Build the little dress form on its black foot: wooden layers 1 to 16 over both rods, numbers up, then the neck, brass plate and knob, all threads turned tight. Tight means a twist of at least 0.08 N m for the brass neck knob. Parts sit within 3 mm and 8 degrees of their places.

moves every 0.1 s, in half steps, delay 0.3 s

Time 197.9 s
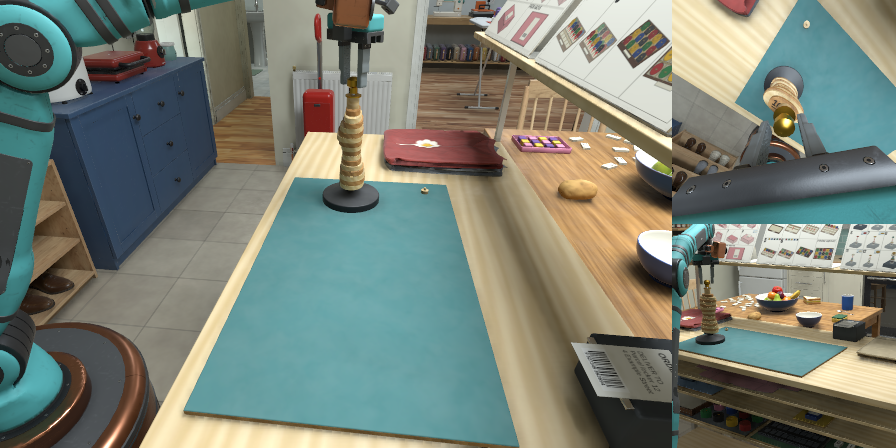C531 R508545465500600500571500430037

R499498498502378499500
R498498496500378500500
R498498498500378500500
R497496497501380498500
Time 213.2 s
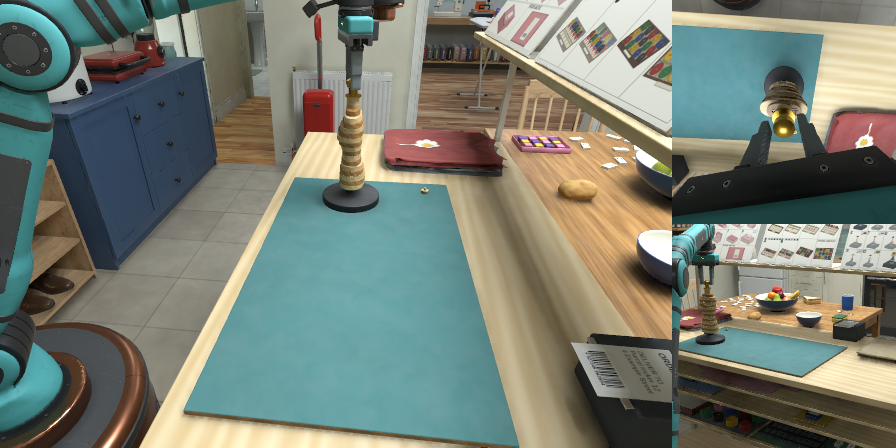C531 R508546465500600500464500593037

R499498498501378502500
R499496498501378502500
R499498496500380500500
R498496498500380500500
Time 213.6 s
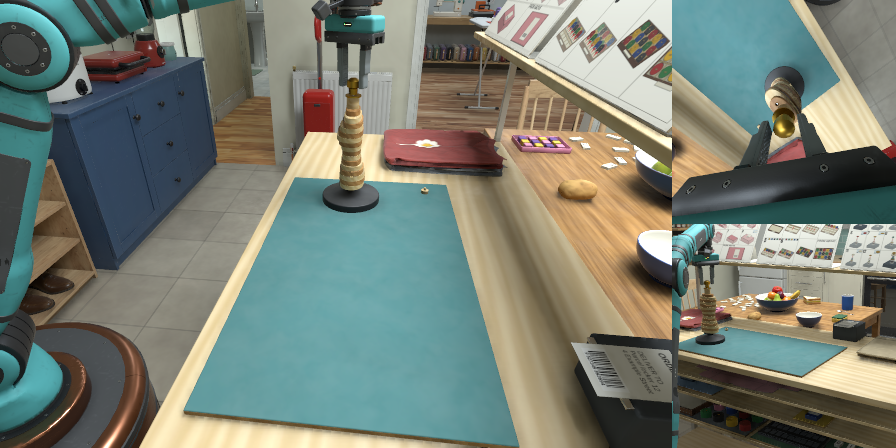C531 R508546465500600500404500529037

R496496498500380500500
R499496497500380500500
R499498497500378500500
R499498499499378499500
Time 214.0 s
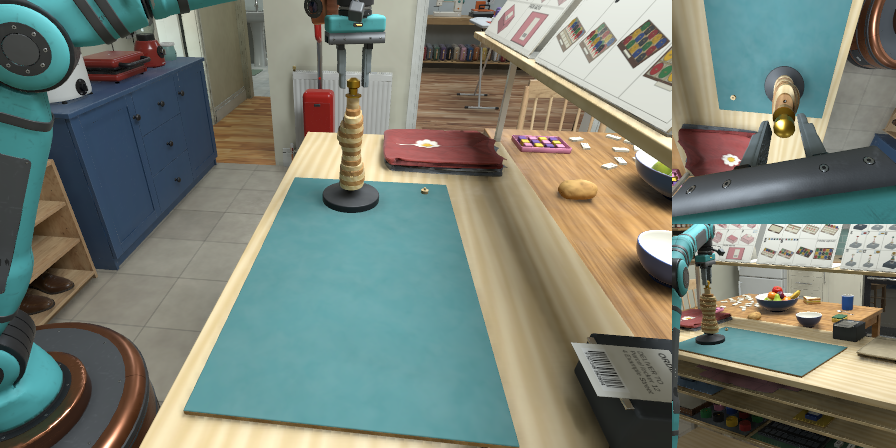C531 R508546465500600500413500451037

R496498498497380500500
R496496497498400501500
R498496499500434500500
R500498498500468500479
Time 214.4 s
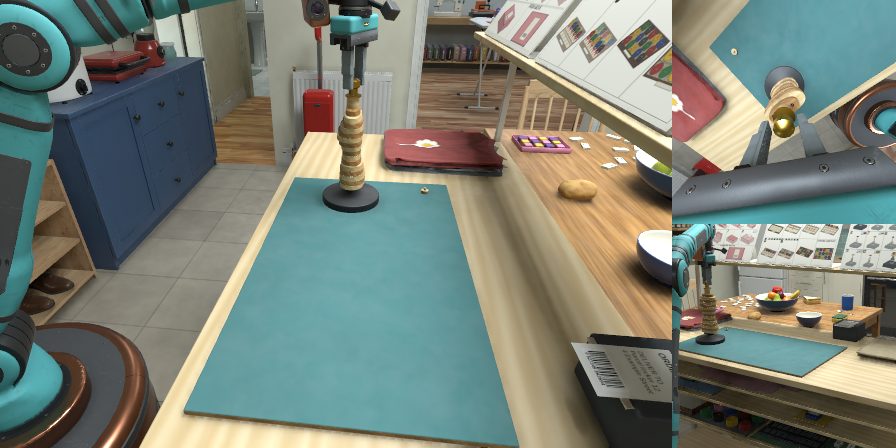C531 R508546465500600500466501406037

hold
hold
hold
R498496498500524500500
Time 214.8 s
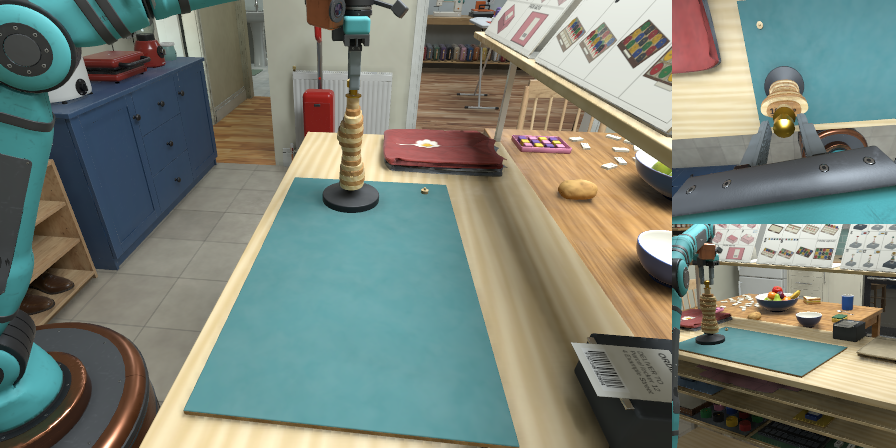C531 R508546465500600500506500400027

R498496498500568500500
R498498498500604500500
R498498496500620500500
R497498497500622500500
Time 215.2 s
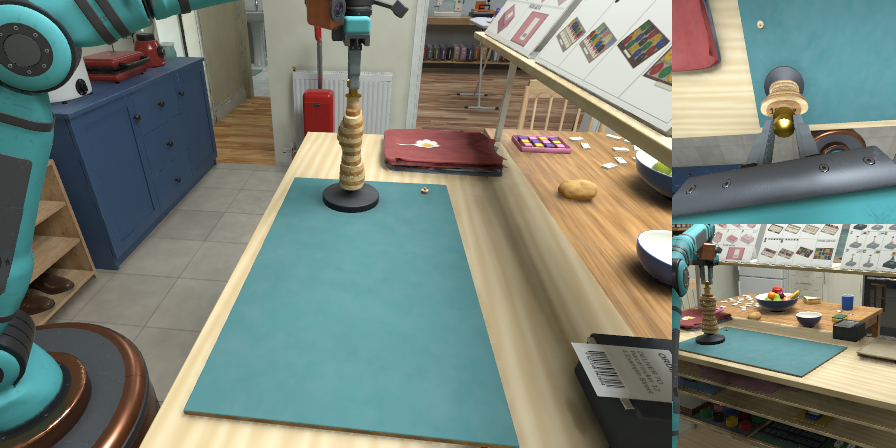C531 R508546465500600500496500400027

R498498497500622500500
R497498497500622500500
R497498498500622500500
R497498496500622500500
